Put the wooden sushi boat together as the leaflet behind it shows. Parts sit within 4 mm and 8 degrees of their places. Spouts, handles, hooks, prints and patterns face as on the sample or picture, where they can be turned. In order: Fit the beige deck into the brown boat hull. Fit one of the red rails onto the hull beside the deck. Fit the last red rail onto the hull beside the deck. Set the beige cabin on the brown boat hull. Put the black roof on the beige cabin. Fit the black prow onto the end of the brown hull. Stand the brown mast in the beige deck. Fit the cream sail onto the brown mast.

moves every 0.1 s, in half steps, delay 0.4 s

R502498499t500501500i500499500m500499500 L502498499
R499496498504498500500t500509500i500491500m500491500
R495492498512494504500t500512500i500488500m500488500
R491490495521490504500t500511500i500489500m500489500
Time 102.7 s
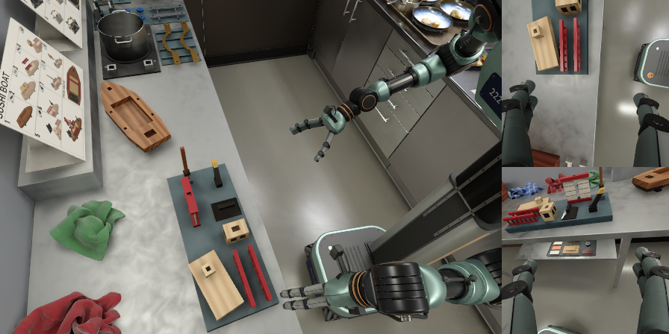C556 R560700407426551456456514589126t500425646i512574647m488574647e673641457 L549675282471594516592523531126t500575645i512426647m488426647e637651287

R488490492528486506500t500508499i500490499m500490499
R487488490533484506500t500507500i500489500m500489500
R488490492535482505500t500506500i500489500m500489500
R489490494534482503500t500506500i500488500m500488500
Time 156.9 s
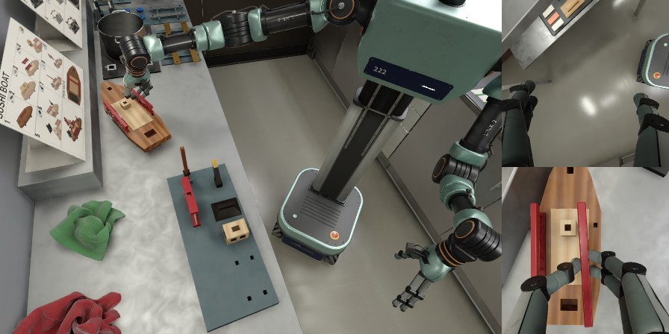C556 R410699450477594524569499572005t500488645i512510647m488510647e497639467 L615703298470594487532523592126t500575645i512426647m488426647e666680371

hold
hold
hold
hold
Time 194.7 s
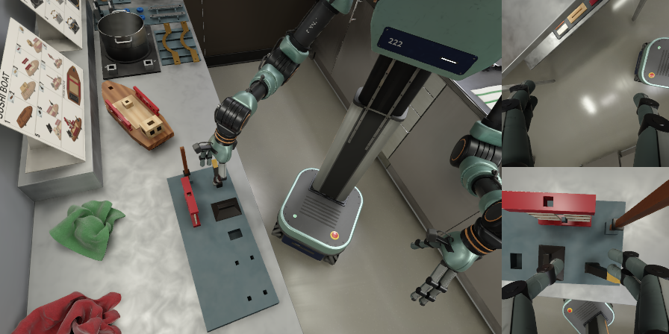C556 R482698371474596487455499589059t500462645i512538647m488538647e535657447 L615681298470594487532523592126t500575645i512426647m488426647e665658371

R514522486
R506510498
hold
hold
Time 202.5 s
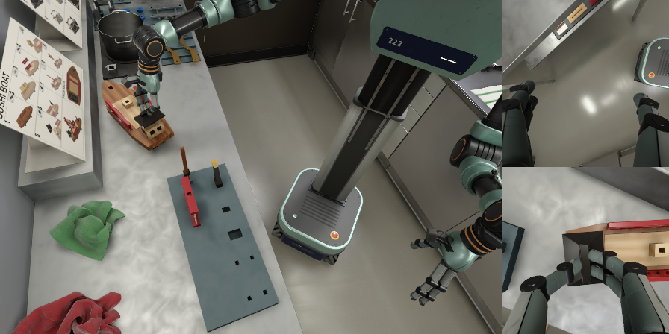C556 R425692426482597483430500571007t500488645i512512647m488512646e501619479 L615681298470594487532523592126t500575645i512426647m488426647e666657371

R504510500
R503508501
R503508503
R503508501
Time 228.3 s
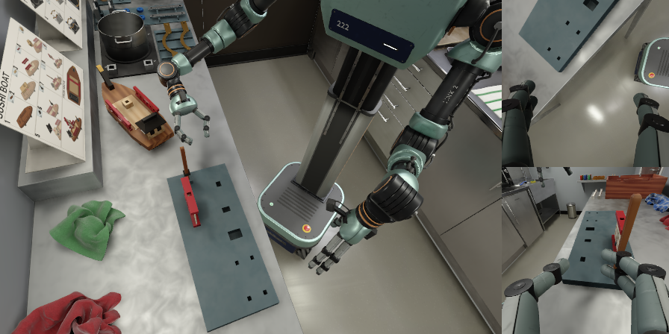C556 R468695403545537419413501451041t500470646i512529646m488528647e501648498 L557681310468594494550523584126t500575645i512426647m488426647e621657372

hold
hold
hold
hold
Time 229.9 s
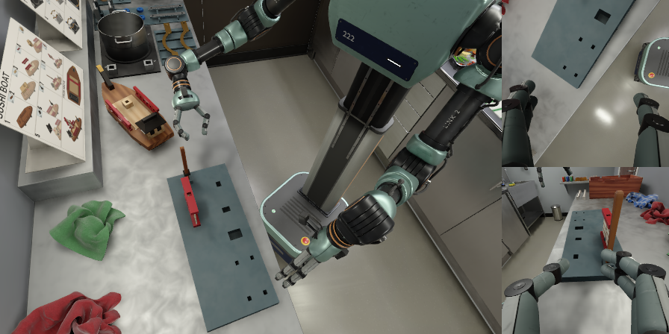C556 R466695406535537414407500463041t500470646i512529646m488528647e511648495 L543681302467594498560523576126t500575645i512426647m488426647e614657355

R484532466
R494522479
R501512491
hold
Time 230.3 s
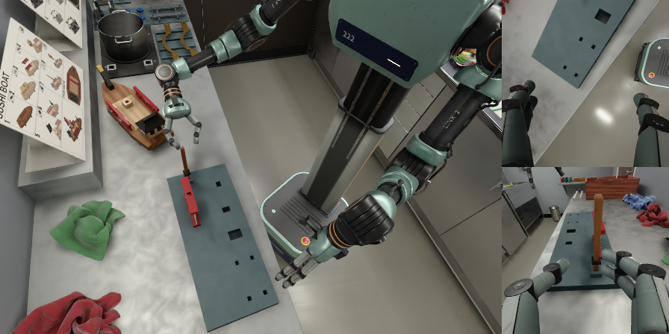C556 R460696397535537414407501463041t500470646i512529646m488528647e507650480 L543681302467594497560523576126t500575645i512426647m488426647e614657355

hold
hold
R507502491t500505500i500496500m500496500
R512506482t500506500i500495500m500495500
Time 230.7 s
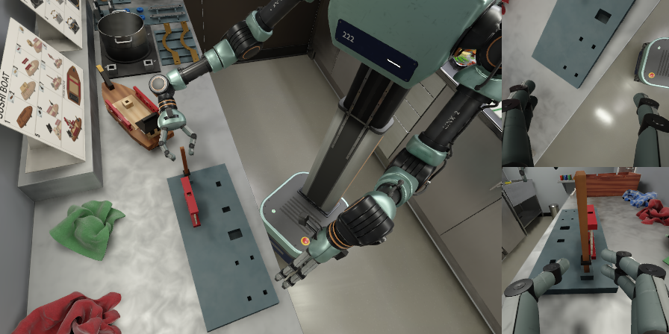C556 R457702390535537414408500462041t500470646i512529646m488528647e504650470 L542681302467594498560523576126t500575645i512426647m488426647e614658355

R515508472m500495500
R514510471t500506500i500495500m500495500
R516510470t500506500i500495500m500495500
R515510474t500506500m500495500
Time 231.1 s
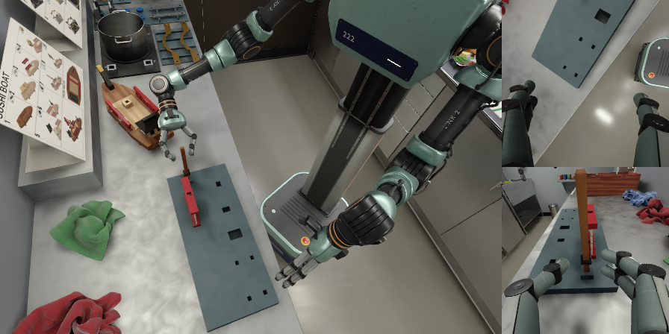C556 R457703390535537414408500462041t500470646i512529646m488528647e504650470 L543681302467594498560523576126t500575645i512426647m488426647e614658355

R510506481t500506500i500495500m500495500
R507504486500502500500t500506500i500495500m500495500
Rt500506500m500495500
R504498500t500506500i500495500m500495500
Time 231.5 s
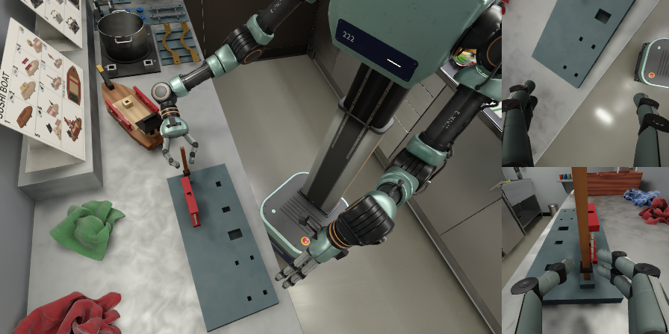C556 R460705383535537414408500462027t500478646i512522646m488522647e505651465 L543681302467594498560523576126t500575645i512426647m488426647e614658355

Rt500506500i500495500m500495500
Rt500506500m500495500
Rt500501500i500499500m500499500
Rt500509495i500494497m500493497
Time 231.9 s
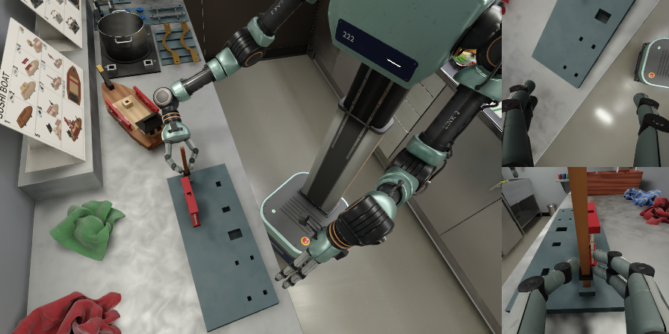C556 R461707380535537414407500463014t500485646i512517646m488516647e505651463 L543681302467594498560523576126t500575645i512426647m488426647e614658355

Rt500517490i500487494m500486493
Rt500524486i500482492m500482491
Rt500522488i500483493m500482492
hold
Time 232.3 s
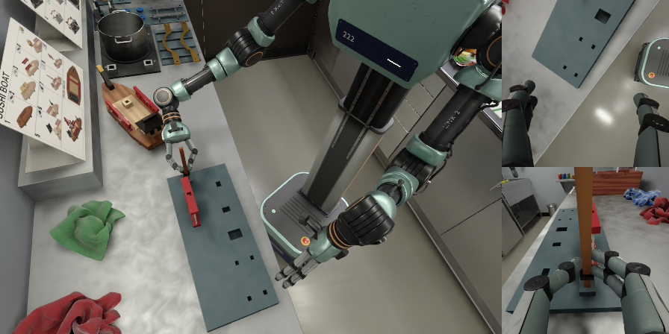C556 R461707380535537414407500463008t500489647i512515647m488514647e505651463 L543681302467594498560523576126t500575645i512426647m488426647e614658355

R503496501
R503490501
R503482501
R503472501
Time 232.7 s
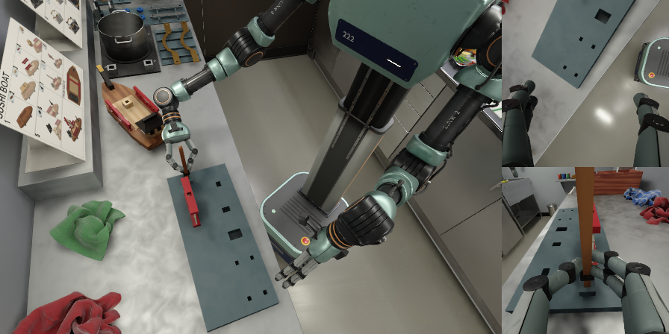C556 R461707380535537414407500463005t500490645i512513646m488513646e505651463 L543681302467594498560523576126t500575645i512426647m488426647e614658355

R503464501
R503462501
R503462501
R503462501
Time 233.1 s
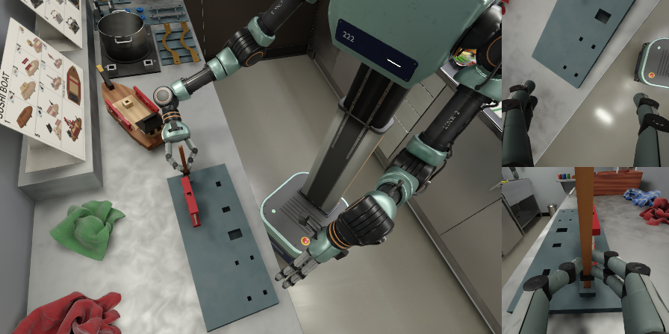C556 R461705380535537414407500463005t500490645i512513646m488513646e506651464 L542681302467594498560523576126t500575645i512426647m488426647e614658355

R498460505500502500500
R479454517501508502500
R459450532501514502500
R439450547499522503500
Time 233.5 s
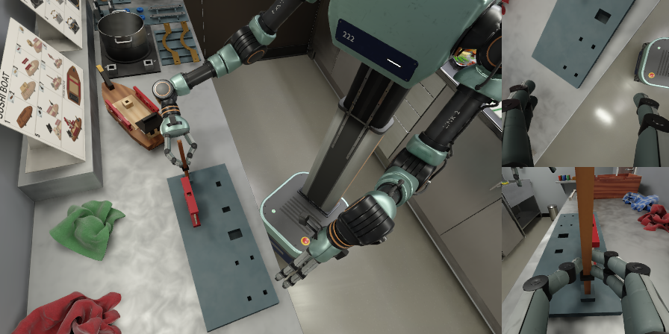C556 R461699380534538414407500463005t500490645i512513646m488513646e507652468 L543681302467594498560523576126t500575645i512426647m488426647e614658355

R428454556497528503500
R420460563495532504500
R421464567495536504500
R426468567495538504500
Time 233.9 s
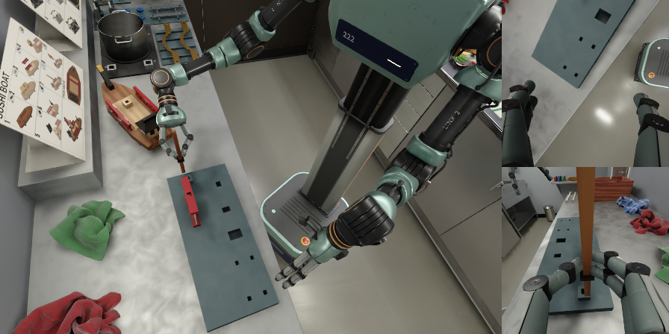C556 R456690383530539413405500468005t500490645i512513646m488513646e506651475 L543681302467594498560523576126t500575645i512426647m488426647e614658355

R427472571494540502500
R429476570496538500500
R432480571497538499500
R433484575499538498500
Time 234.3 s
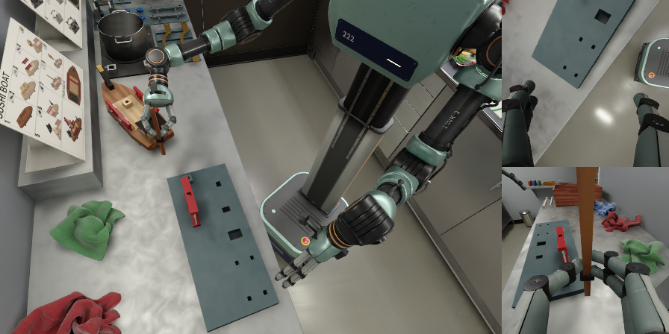C556 R440682395509537408401497489005t500490645i512513646m488513646e503645488 L542681302467594498560523576126t500575645i512426647m488426647e614658355

R439488577499540498500
R441492583501540497500
R445498583503538497500
R447504587503538497500
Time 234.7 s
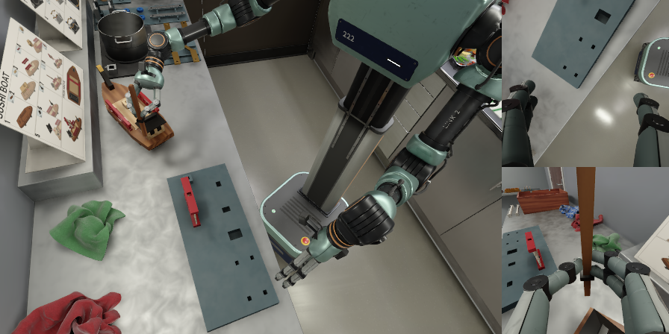C556 R424677410484535408401497516005t500490645i512513646m488513646e502638501 L543681302467594498560523576126t500575645i512426647m488426647e614657355

R450510590503538497500
R455516592501536497500
R461522589501532497500
R469528582500526500500
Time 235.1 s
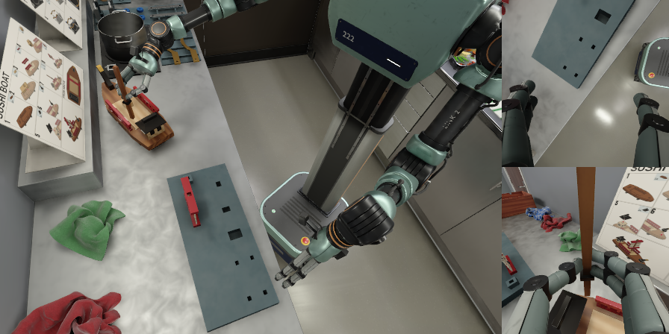C556 R410676427460536416409499542005t500490645i512513646m488513646e502631510 L542681302467594498560523576126t500575645i512426647m488426647e614657355

R478528567500520500500
R490524543498512501500
R496518523498506501500
R501508508501504502500
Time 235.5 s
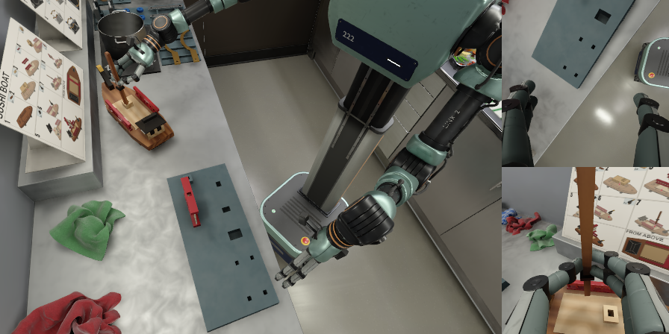C556 R400679446441538429423500563005t500490645i512513646m488513646e503626515 L542681302467594498560523576126t500575645i512426647m488426647e614657355

hold
R504496500
hold
hold
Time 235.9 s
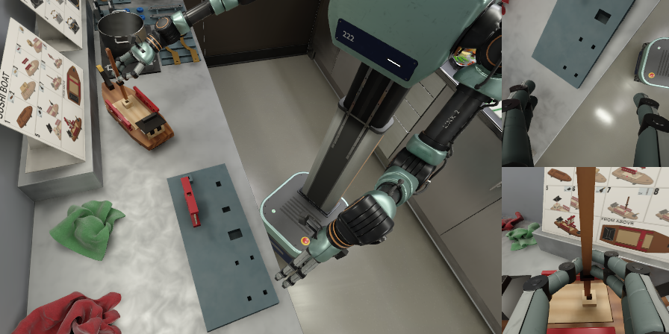C556 R396685456435538434429501571005t500490645i512513646m488513646e504628514 L542681302467594498560523576126t500575645i512426647m488426647e614657355

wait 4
R504494500
hold
hold
hold
R506500498501502502500
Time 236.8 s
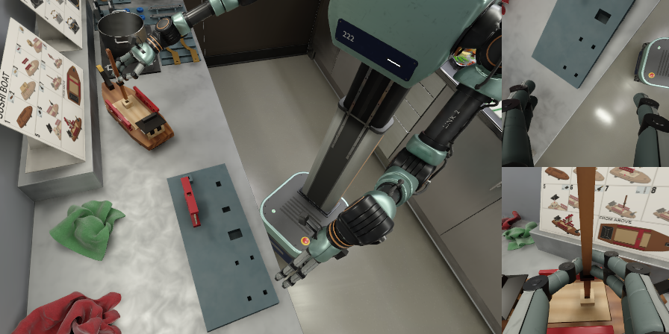C556 R396686457434538435430500572005t500490645i512513646m488513646e504628514 L542681302467594498560523576126t500575645i512426647m488426647e614657355

R507504495502506504500
R507506497503506503500
R506506500
R504508500t500520489i500483492m500482491
R504508500
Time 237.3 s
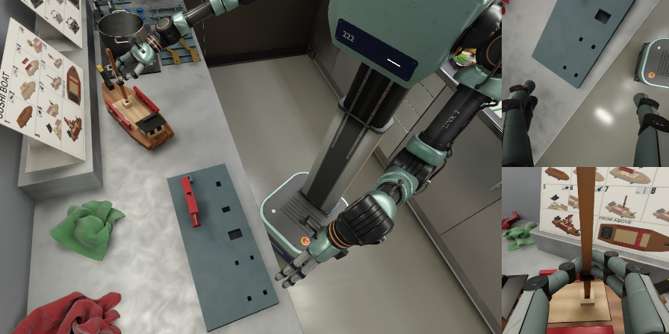C556 R396685456433538436430499572005t500490645i512513646m488513646e504628514 L542681302467594498560523576126t500575645i512426647m488426647e614657355

R504508500
R504510500
R503514501
R503518501
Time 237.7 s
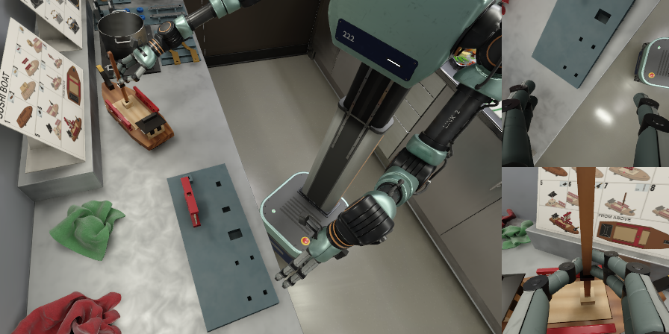C556 R396688456431538438432497574005t500490645i512513646m488513646e505630514 L543681302467594498560523576126t500575645i512426647m488426647e614657355

R504522500
R505526502
R503524501
R503524501500500500500
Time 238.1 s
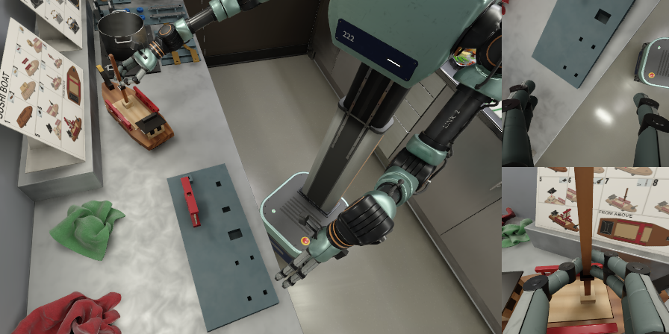C556 R396690456431538438432497574005t500490645i512513646m488512646e505632512 L542681302467594498560523576126t500575645i512426647m488426647e614657355

R501524502
R501524502
R501516502
R503512503
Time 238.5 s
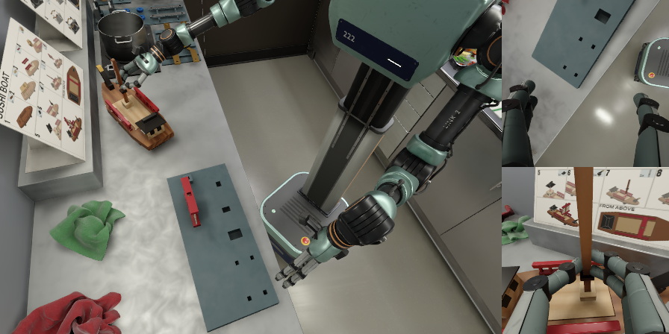C556 R396695456431538438432497573005t500490645i512513646m488513646e506636508 L543681302467594498560523576126t500575645i512426647m488426647e614657355

R503506503
R503498503
R503496503
hold
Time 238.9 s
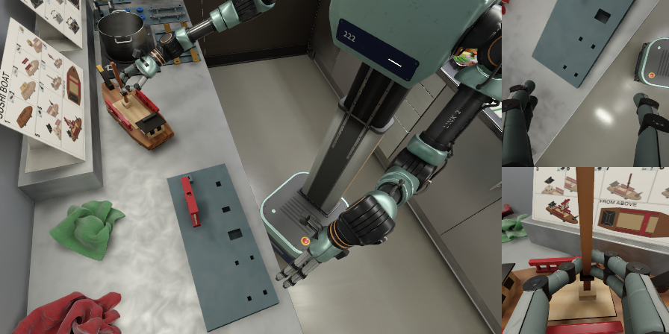C556 R396697456431537438432497573005t500490645i512513646m488512646e505638505 L543681302467594498560523576126t500575645i512426647m488426647e614657355

hold
hold
Rt500511496i500491497m500491497
Rt500499500i500499500m500499500
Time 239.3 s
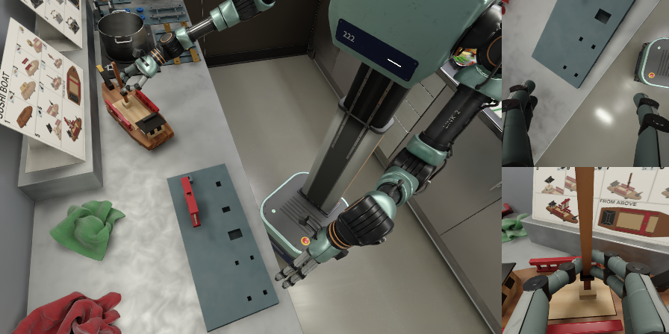C556 R396697456431538438432497573005t500490645i512513646m488512646e505637506 L542681302467594498560523576126t500575645i512426647m488426647e614657355

R504496500t500498500i500501500m500501500
R505496502t500498500i500503500m500503500
R509492507502496499500t500497499i500504499m500504499
R516488513503492497500t500490500i500508500m500508500
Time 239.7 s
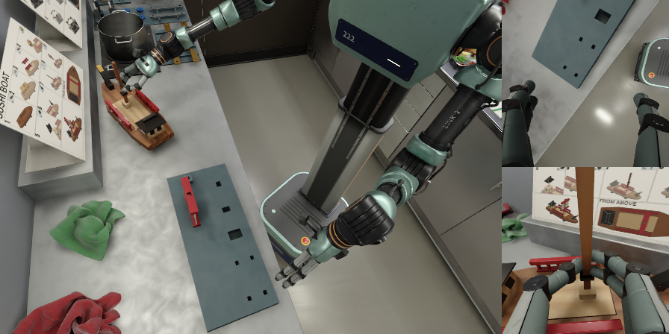C556 R396697456431538438432497573005t500490645i512513646m488513646e505637506 L543681302467594498560523576126t500575645i512426647m488426647e614657355

R523484519506490493500t500481500i500516501m500516501
R527482524507486491500t500480501i500518501m500517501
R529480523509484490500i500513500
R528482521509484490500t500493500
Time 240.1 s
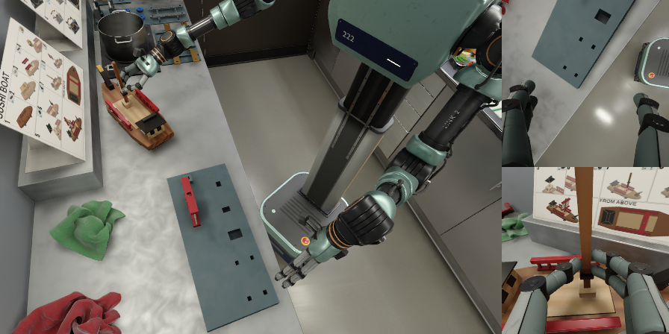C556 R397696457432539437431497572013t500486645i512516646m488516646e506637508 L542681302467594498560523576126t500575645i512426647m488426647e614657355

R531484511508486493500i500502500
R535484496505490496500
R552484470505488496500
R568482449507484495500
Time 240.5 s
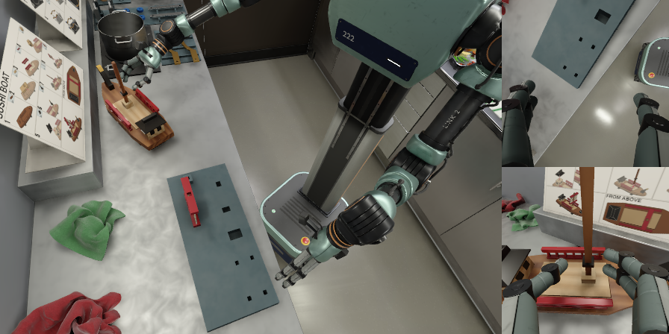C556 R402694461441546434424498565049t500466646i512533646m488532647e505629514 L543681302467594498560523576126t500575645i512426647m488426647e614657355

R574482428507476495500
R573482418505470496500
R567484410504466494500
R562484408506466493500
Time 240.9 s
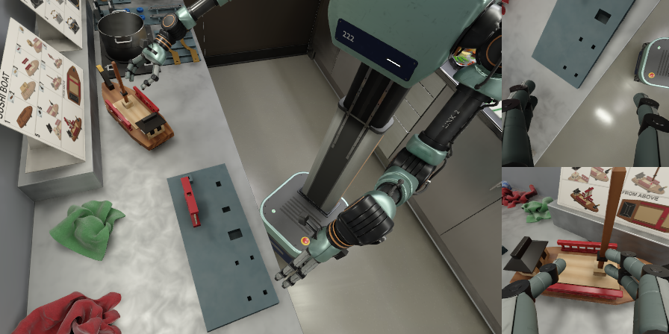C556 R410691458449552431419499558052t500465646i512534647m488534647e505621521 L542681302467594498560523576126t500575645i512426647m488426647e614657355

R558488405507466495500
R556488404508464499500
R554490400511464500500
R552492399513466499500
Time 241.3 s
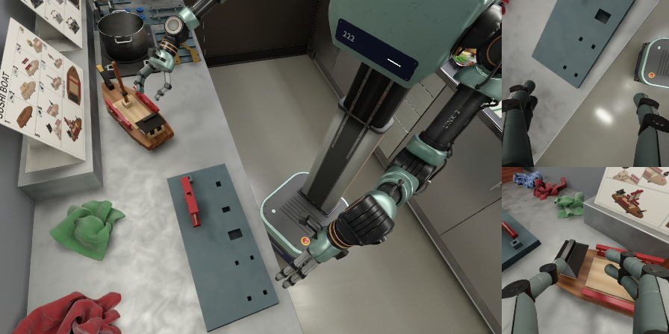C556 R425689441467556424408500540052t500465646i512534647m488534647e504617523 L543681302467594498560523576126t500575645i512426647m488426647e614657355

R549494398515468500500
R550494395519468503500
R549496398521470504500
R549496398524472505500
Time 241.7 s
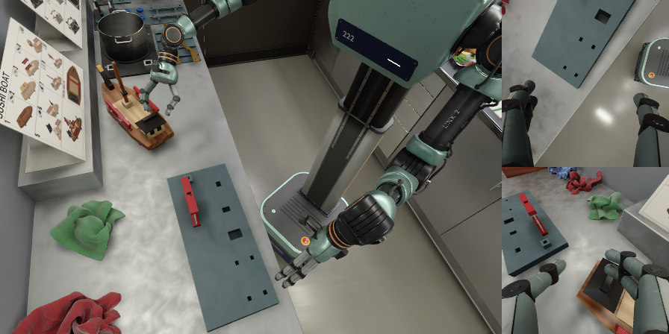C556 R434687423484560422402500520052t500465646i512534647m488534647e505629515 L542681302467594497560523576126t500575645i512426647m488426647e614657355

R550498395526474506500
R549500393531476507500
R549502398531478507500
R551504397531478507500
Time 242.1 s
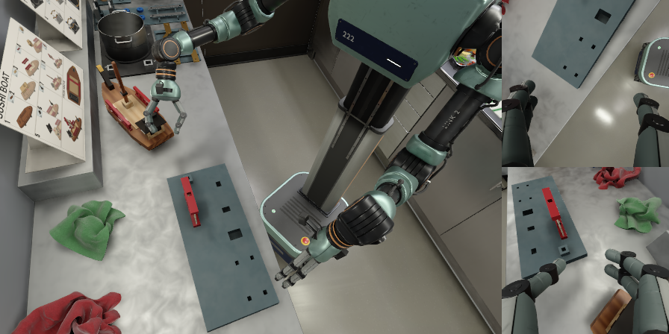C556 R444687402500569428400498497052t500465646i512534647m488534647e505644496 L542681302467594497560523576126t500575645i512426647m488426647e614657355

R553506398531480507500
R553508398530482505500
R550510410526486505500
R542512429519490503500
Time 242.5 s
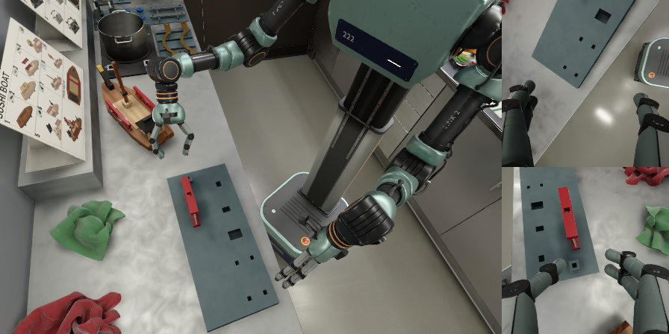C556 R455688378509584446403496478052t500465646i512534647m488534647e508653465 L542681302467594498560523576126t500575645i512426647m488426647e614658355

R532512452512494502500
R521512472504496500500
R509506490
hold
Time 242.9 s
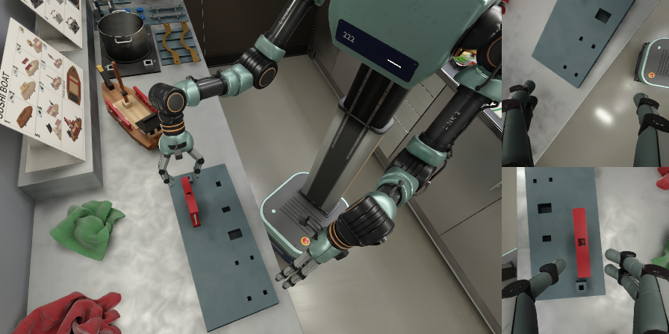C556 R465690358512593464406499466052t500465646i512534647m488534647e514650437 L543681302467594498560523576126t500575645i512426647m488426647e614658355

R501498502
hold
hold
hold
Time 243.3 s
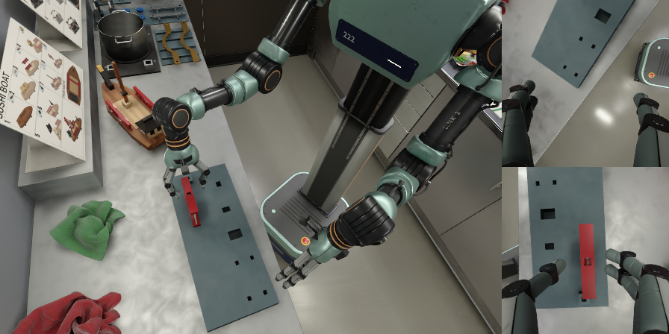C556 R469692352513594468407500463052t500465646i512534647m488534647e517647428 L543681302467594498560523576126t500575645i512426647m488426647e614658355

R500498504
R500500504
hold
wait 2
R501504502t500505500i500495500m500495500
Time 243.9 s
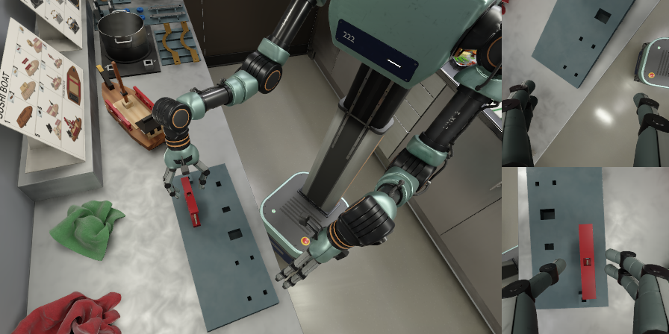C556 R469692352513594468407500463052t500465646i512534647m488534647e517647428 L543681302467594498560523576126t500575645i512426647m488426647e614658355

R498512501501498502500
R498520501t500505500i500495500m500495500
R498522501t500506500i500495500m500495500
R501522502t500506500i500495500m500495500
